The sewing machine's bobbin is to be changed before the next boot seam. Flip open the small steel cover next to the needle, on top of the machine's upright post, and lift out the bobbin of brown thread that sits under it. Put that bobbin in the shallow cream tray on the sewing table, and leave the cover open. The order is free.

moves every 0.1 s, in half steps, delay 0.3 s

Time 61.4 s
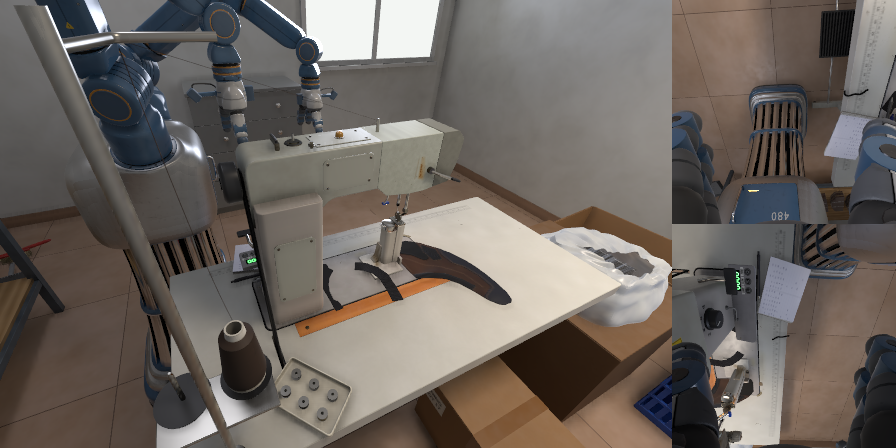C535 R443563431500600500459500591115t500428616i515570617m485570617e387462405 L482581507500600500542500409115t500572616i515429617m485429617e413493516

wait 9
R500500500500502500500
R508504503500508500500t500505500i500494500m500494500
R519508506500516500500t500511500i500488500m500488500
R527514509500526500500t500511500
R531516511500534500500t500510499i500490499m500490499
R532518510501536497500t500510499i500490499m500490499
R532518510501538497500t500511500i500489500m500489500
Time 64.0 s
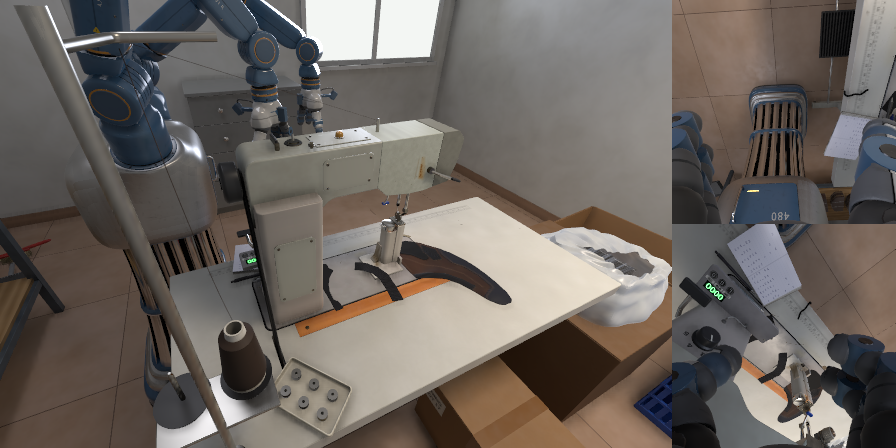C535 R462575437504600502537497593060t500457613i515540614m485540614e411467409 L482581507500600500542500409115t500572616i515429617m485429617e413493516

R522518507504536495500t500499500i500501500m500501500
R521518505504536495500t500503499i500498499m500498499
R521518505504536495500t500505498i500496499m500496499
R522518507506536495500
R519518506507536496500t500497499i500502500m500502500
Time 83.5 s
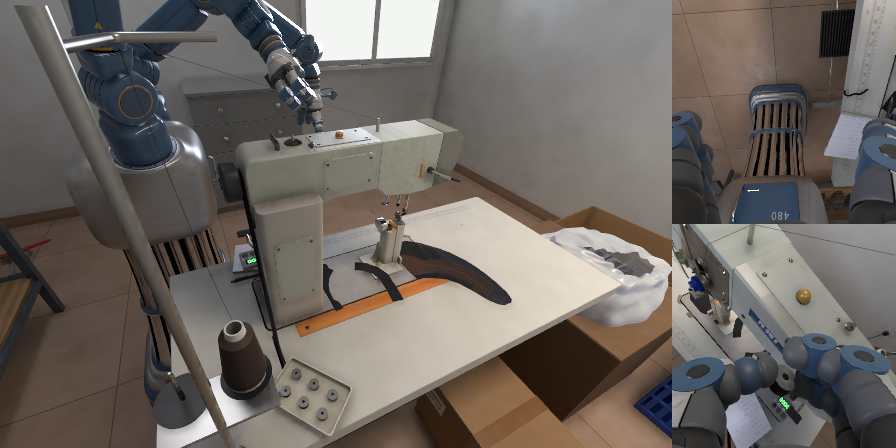C535 R483542427555570455467468411006t500484606i515509606m484518610e402463411 L482581507500600500541500409115t500572616i515429617m485429617e413494516

R446476418504496503500
R445486416502496504500
R447494415
R449502414501500502500
R451510415e421566460
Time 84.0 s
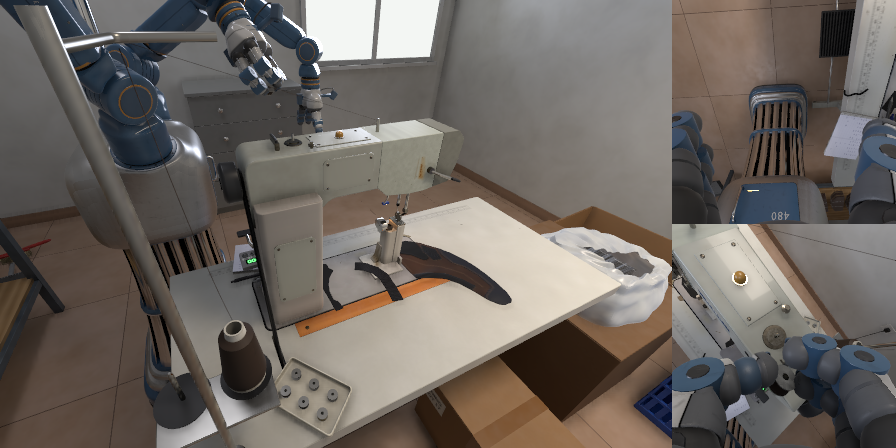C535 R469531406554575462473473408006t500484606i515509606m484518610e380475381 L482581507500600500542500409115t500572616i515429617m485429617e413493516

R455518413e425564469
R463526411e435558479
R473534413501502502500e446550487
R485544415502502504500e465540489
R501552419502504504500e488530486
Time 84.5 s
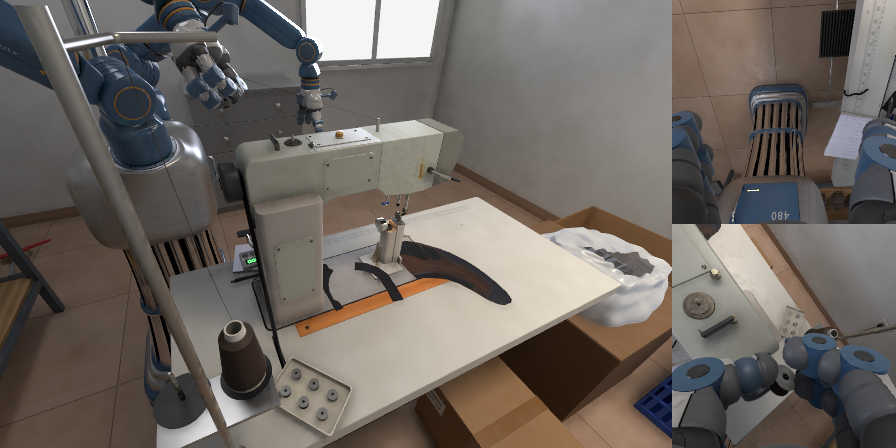C535 R455533382553576464475473407006t500484606i515509606m484518610e357493368 L482581507500600500542500409115t500572616i515429617m485429617e413493516

R518558425503504505500e513518482
R536562434504502507500e540512477
R550566445504502507500e558510472
R560566455505502506500e570512470
R565566464505502506500e579516470
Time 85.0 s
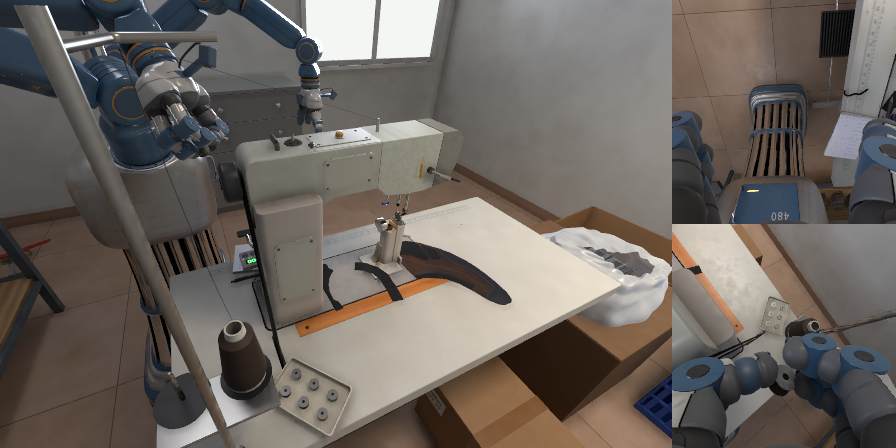C535 R453546359550579464474475407006t500484606i515509606m484518610e350503364 L482581507500600500542500409115t500572616i515429617m485429617e413493516

R568566470504502507500e583522473
R560558476503502505500
R545544483m504492496
R528526490503500501500
R512510498
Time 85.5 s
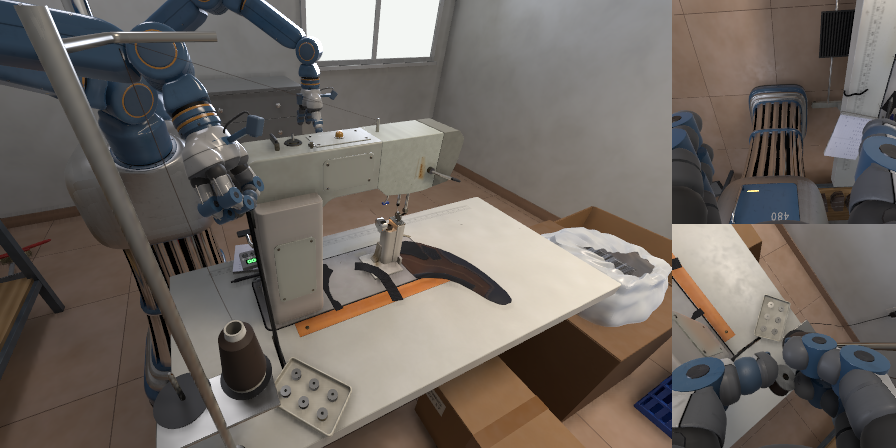C535 R469565347543584467474477406006t500484606i515509606m484518610e369508356 L482581507500600500542500409115t500572616i515429617m485429617e413493516

R503500501500500500500
hold
hold
R509520495500502500500t499503499
R520542487502506499500m503492495
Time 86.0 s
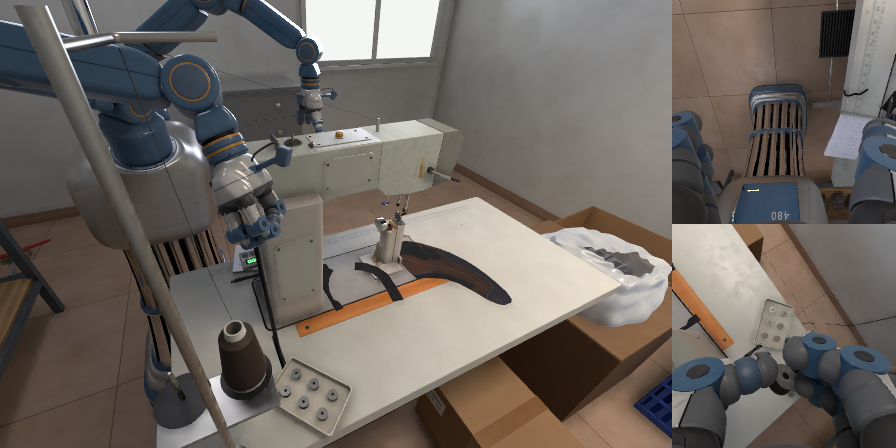C535 R476572344542585469474478406007t500484606i515509606m485518610e377511354 L482581507500600500542500409115t500572616i515429617m485429617e413494516

R532558479505506502500
R539566475507506505500e551552485
R543568471509506509500e562558488
R545568470511506512500e567558495
R540572473509508509500t500503498i500501500m503493495
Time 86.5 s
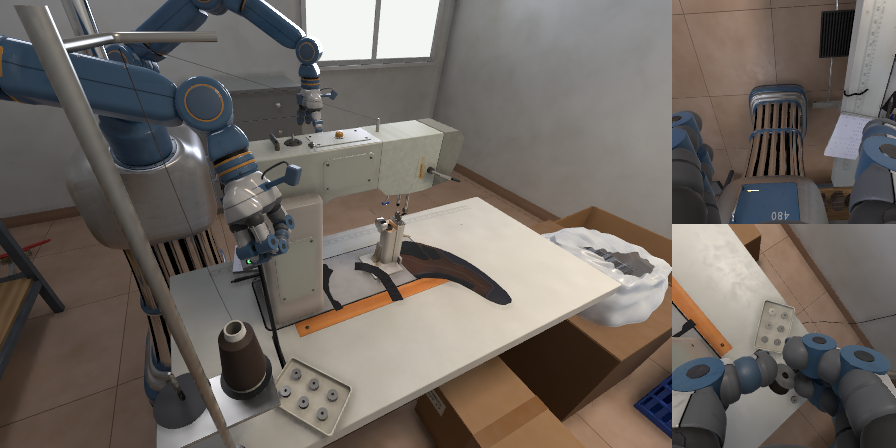C535 R480580341540586469471480406007t500484607i515509606m485518610e383516352 L482581507500600500542500409115t500572616i515429617m485429617e413494516

R535576475508510503500
R527580479504512495500
R521582484501512493500
R518584486499512489500
R517584489498514488500e516548505
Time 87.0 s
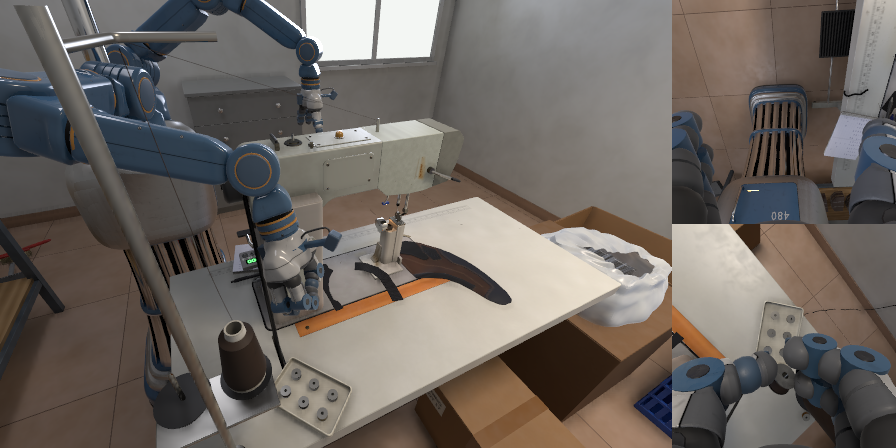C535 R492600334532591475466486407007t500484607i515509606m485518610e399533350 L482581507500600500542500409115t500572616i515429617m485429617e413494516

R515584490495514487500e527530509
R514584488494514485500e531522511
R514586488494516485500e532532515
R513586491494516485500e526554516
R510566493494512488500e514552513
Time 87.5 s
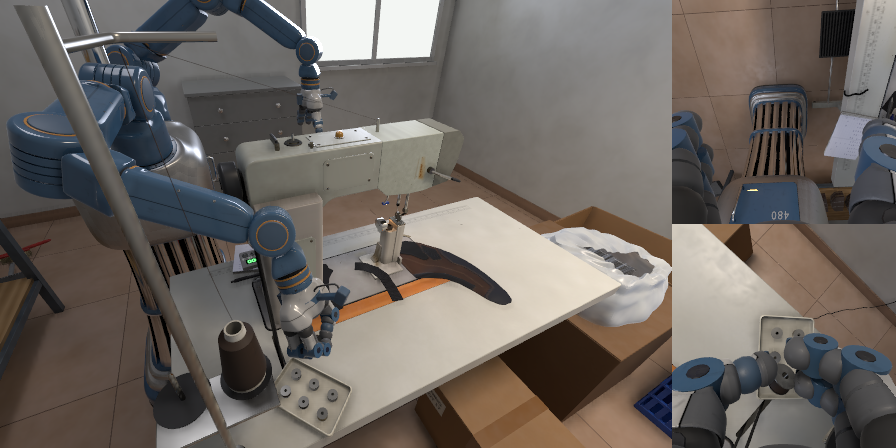C535 R497624330536588470453489412007t500484607i515509606m485518610e406546352 L482581507500600500542500409115t500572616i515429617m485429617e413494516

R504542495496508493500e514532511
R501518497498504496500e510510506
hold
hold
R500498500
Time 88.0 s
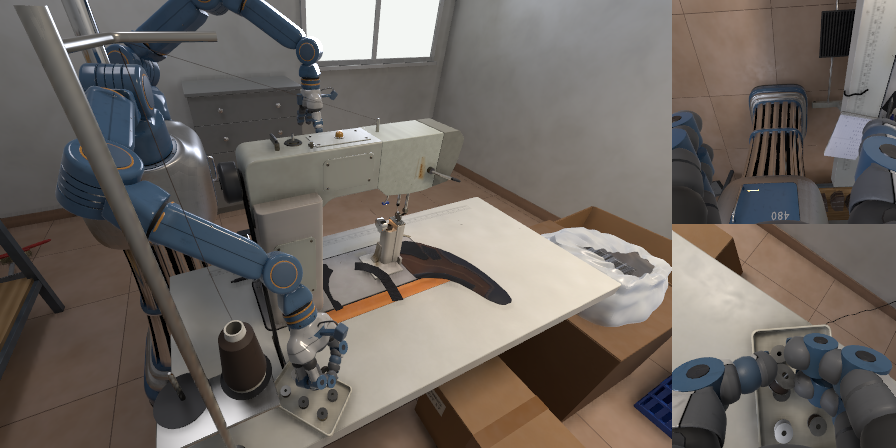C535 R500643327542582461442491419007t500484607i515509606m485518610e412557356 L482581507500600500542500409115t500572616i515429617m485429617e413493516

R500502500
R500518504501496497500
R501536506501494497500
R500540504501494497500
R500534504e509518509
R499526503502498499500e513506507
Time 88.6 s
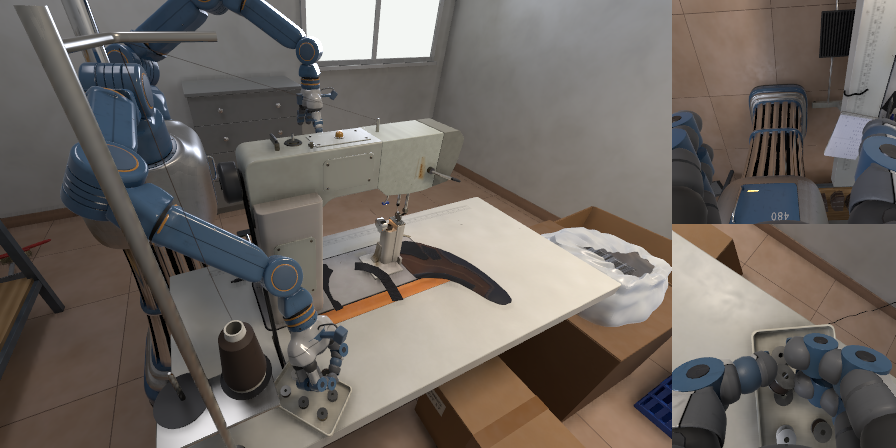C535 R500646328543582461443492418007t500484607i515509606m485518610e413559356 L482581507500600500542500409115t500572616i515429617m485429617e413493516

R499516503e509504504
R498510501e506504503
R500508500
hold
hold
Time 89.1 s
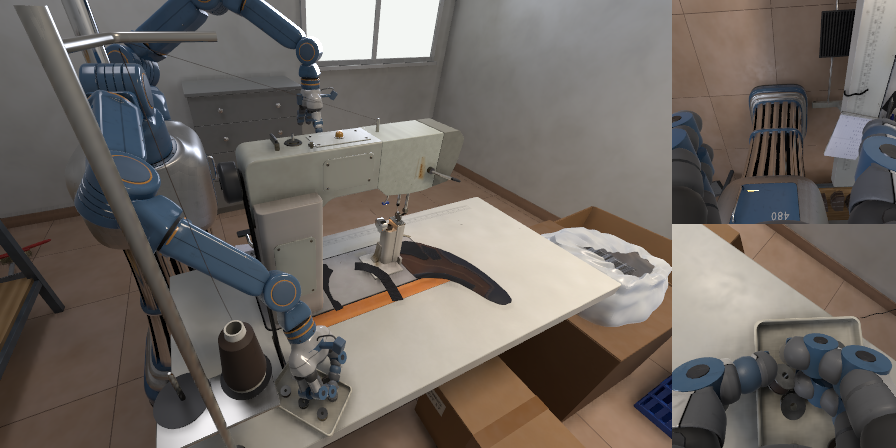C535 R501654329545581464445493417007t500484607i515509606m485518610e415563358 L482581507500600500542500409115t500572616i515429617m485429617e413494516

hold
Rm502495497
Rt500501499m501498499
Rt500499500m500501500
Rt500498500i500502500
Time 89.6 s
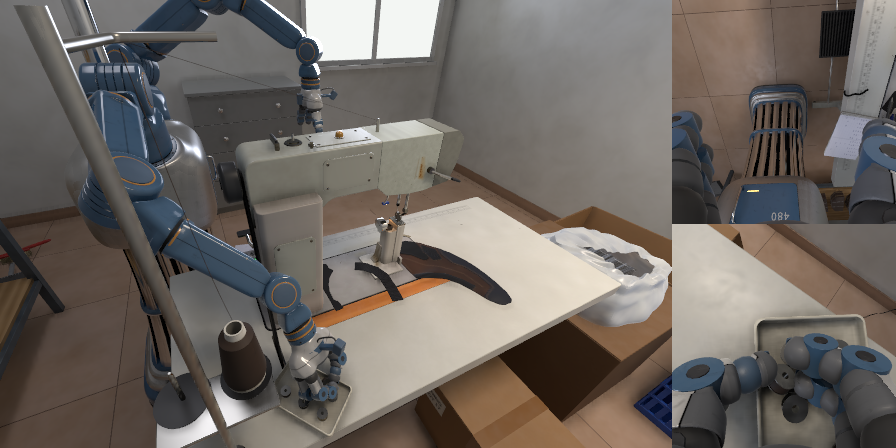C535 R501655329545581464445493417007t500484607i515509606m485518610e415564359 L482581507500600500542500409115t500572616i515429617m485429617e413493516

Rt500498500i500503500m500502499
Rt500497500i500504500m500502499
Rt500496500i500504500m500504499
hold
Ri500506502m500501500
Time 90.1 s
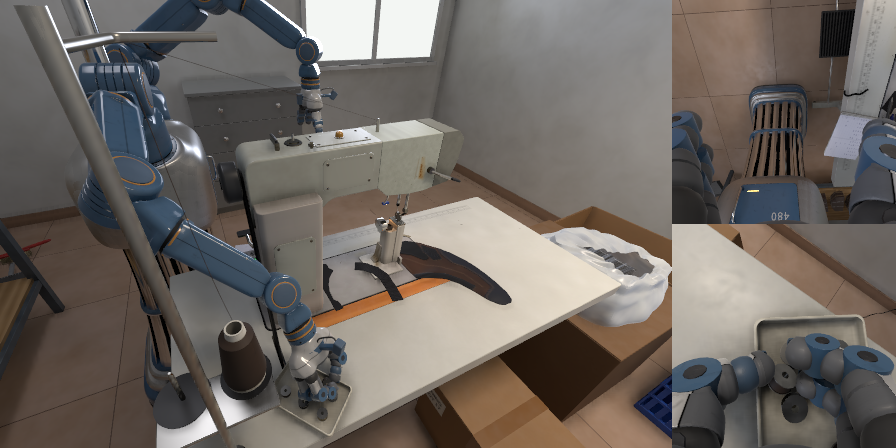C535 R501655329545581464445493417011t500482607i515511606m485520610e415564359 L482581507500600500542500409115t500572616i515429617m485429617e413493516

Ri500507502m500499500
R500498500t500498501i500507503m500499500
R500488500
R498474501t500498501i500504501
R497464499501498502500
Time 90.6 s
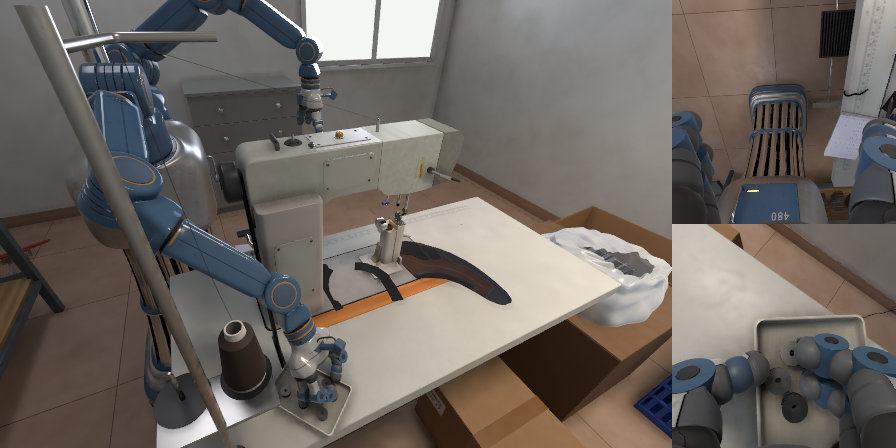C535 R501655329545581464445493417019t500478607i515517608m485522610e415564359 L482581507500600500542500409115t500572616i515429617m485429617e413493516

R499454498500494504500
R500436500500492504500
R500422500501492506500t500499500i500502501m500501500
R500416500500490509500
R498416501500490509500
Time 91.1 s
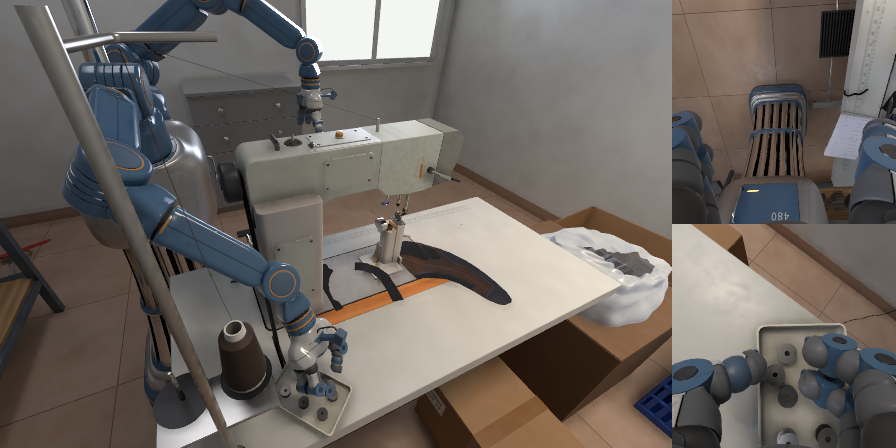C535 R501646329545582465448492415023t500476608i515522609m485522609e414557356 L482581507500600500542500409115t500572616i515429617m485429617e413493516

R497416499502490508500
R499414498501490506500t500497500i500502500m500503500
R496414497499490507500t500495500i500504500m500505500e493432504
R495416498497490508500t500498500i500502500m500503500
R494416497497492506500t500493500i500507500m500507500
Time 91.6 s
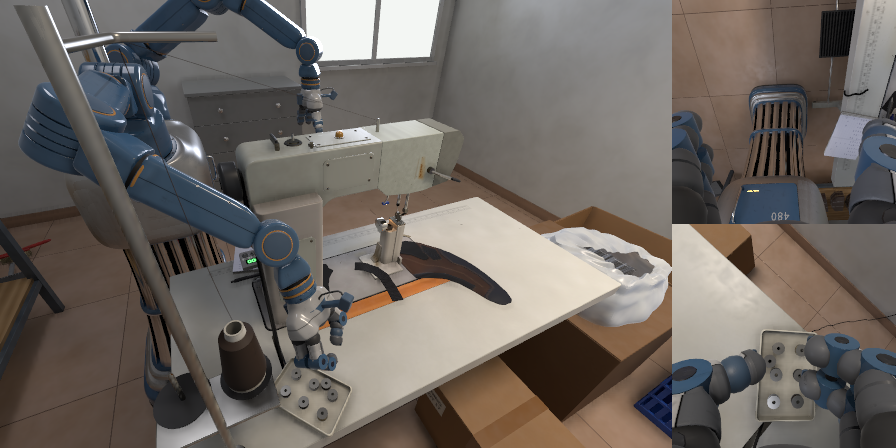C535 R500623329542585469456489411025t500475608i515523610m485523610e412538354 L482581507500600500542500409115t500572616i515429617m485429617e413493516

R493420495496492505500t500498500i500503500m500502500
R495432494495494503500t500493500i500508500m500507500
R496448493496496502500t500492501i500508501m500508501
R500470496498498501500
hold
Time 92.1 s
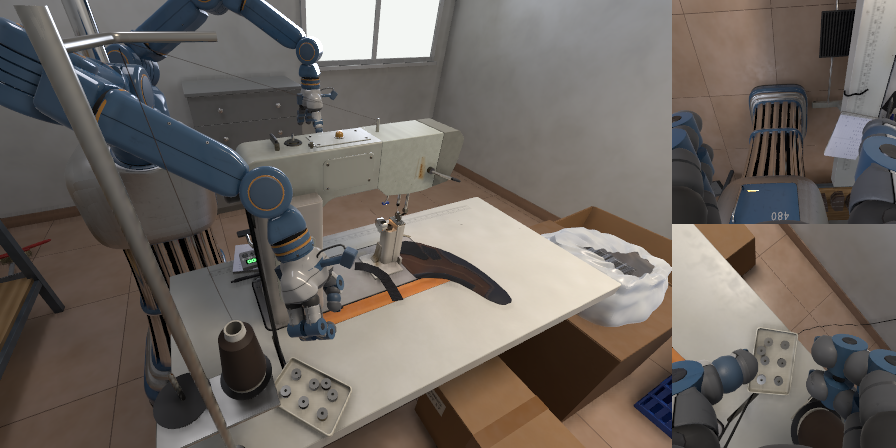C535 R499600328540587470465484408036t500470608i515529610m485529610e408521355 L482581507500600500542500409115t500572616i515429617m485429617e413493516

hold
hold
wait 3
R498502501
hold
hold
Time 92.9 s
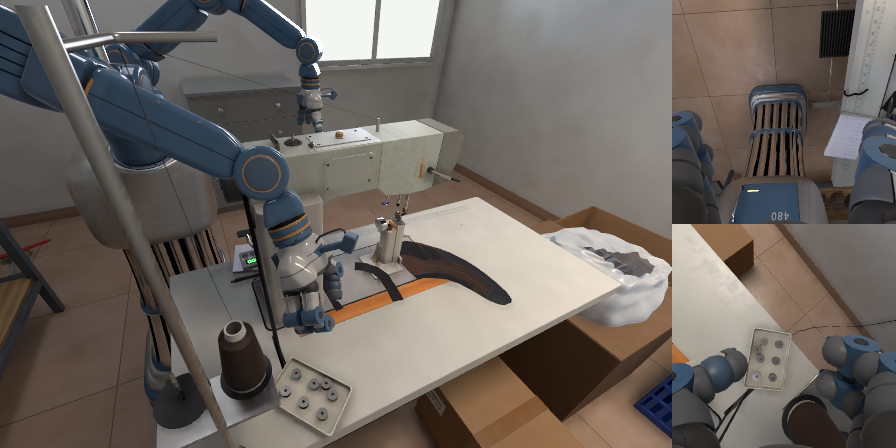C535 R499595327539586469466482408051t500462609i515536611m485536610e407517356 L482581507500600500542500409115t500572616i515429617m485429617e413493516

hold
hold
hold
hold
hold
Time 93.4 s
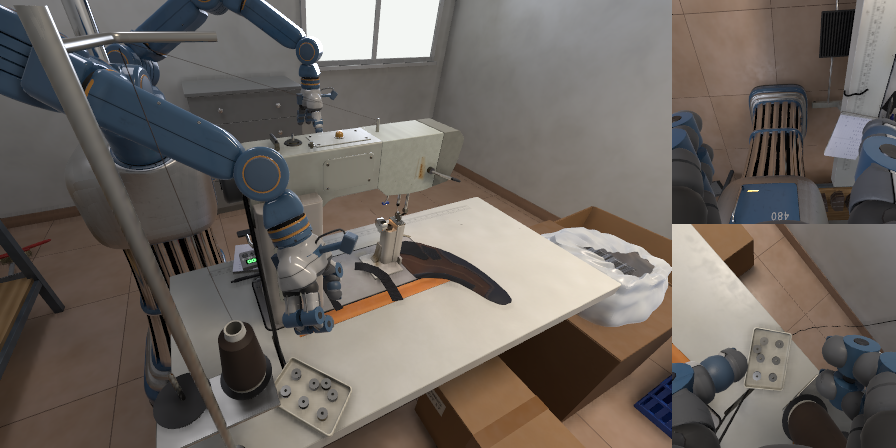C535 R499595327539586469466482408051t500462609i515536611m485536610e407517356 L482581507500600500542500409115t500572616i515429617m485429617e413493516

hold
hold
hold
hold
hold
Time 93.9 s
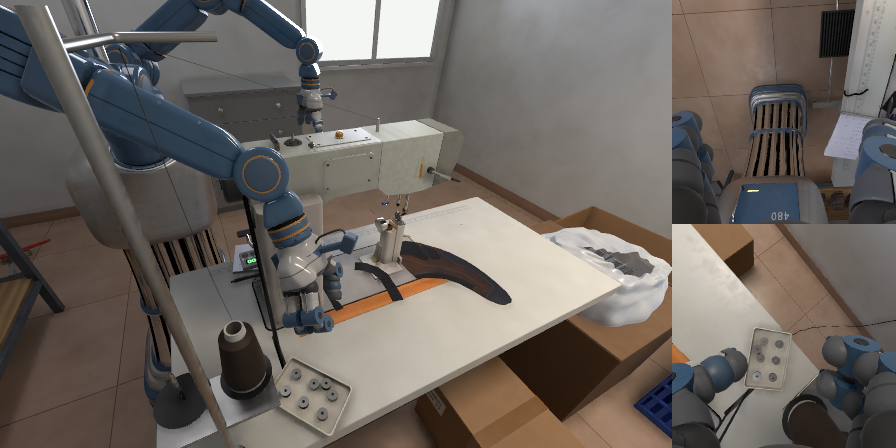C535 R499595327539586469466482408051t500462609i515536611m485536610e407517356 L482581507500600500542500409115t500572616i515429617m485429617e413493516

done
